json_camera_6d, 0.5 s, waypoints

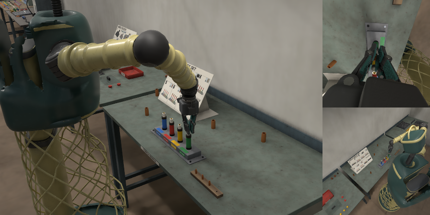R 133 100 1653, 4 90 43, -97 15 -21, 8. Base. Camera 957, -5 -90 -43
{"arm": {"position": [0.133, 0.100, 1.653], "rotation": [0.257, 0.401, -0.879, -0.965, 0.149, -0.214], "gripper": 0.008}, "base": [0.000, 0.000, 0.000]}

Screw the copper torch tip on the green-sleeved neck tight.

{"arm": {"position": [0.130, 0.101, 1.653], "rotation": [-0.072, 0.426, -0.902, -0.996, 0.009, 0.084], "gripper": 0.000}, "base": [0.000, 0.000, 0.000]}
